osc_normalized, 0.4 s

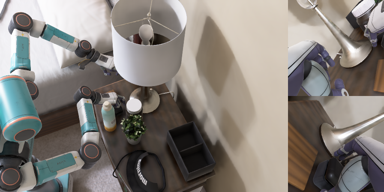R 455 287 39, 34 -19 -92, 88 40 24, 77, tips 15 2 122, 24 93 122, 6 94 123, -9 31 78, -18 32 70. L 448 448 101, 35 -12 -93, -87 32 -37, 14, tips 18 -24 104, 17 -71 105, 6 -36 87, -9 -32 78, -18 -32 70. Camera 559 -612 1630, 2 52 -86, 100 -3 1

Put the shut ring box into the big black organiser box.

[0.000, 0.000, 0.000, 0.000, 0.000, 0.000, -0.11, 0.004, 0.081, 0.003, 0.000, -0.081, 0.007, 0.000, -0.081, 0.000, 0.000, 0.000, 0.000, 0.000, 0.000, 0.000, 0.000, 0.000, 0.000, 0.000, 0.000, 0.000, 0.70, 0.000, 0.000, 0.000, 0.000, 0.000, 0.000, 0.000, 0.000, 0.000, 0.000, 0.000, 0.000, 0.000, 0.000, 0.000]
